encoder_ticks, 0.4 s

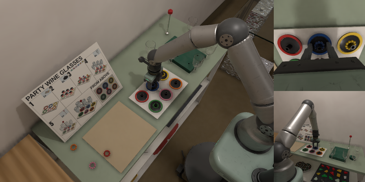R joints 5 44 12 99 -13 39 10, 579 33 30, 0 0 -100, 6 -100 0, 42. Torso joints 509. Camera 232 568 976, 35 -40 -85, -76 -65 -1
2108,2545,2184,3170,1900,2493,2164,42,509

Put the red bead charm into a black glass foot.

2063,2490,2195,3175,1915,2541,2200,46,509
